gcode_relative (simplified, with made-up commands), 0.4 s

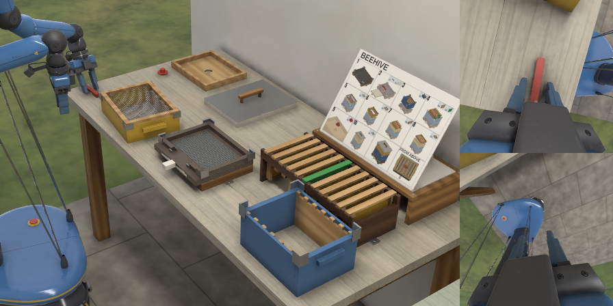R 214 -227 238, 0 0 -100, 1 -100 0, 40. L 392 284 18, 13 -38 -92, -95 -31 0, 38. Base. Camera -41 -2304 1381, 31 78 -54, 93 -36 1

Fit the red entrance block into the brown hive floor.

T2 G91 G1 X0.0 Y0.0 Z0.0 A0.0 B0.0 C0.0 S0.0
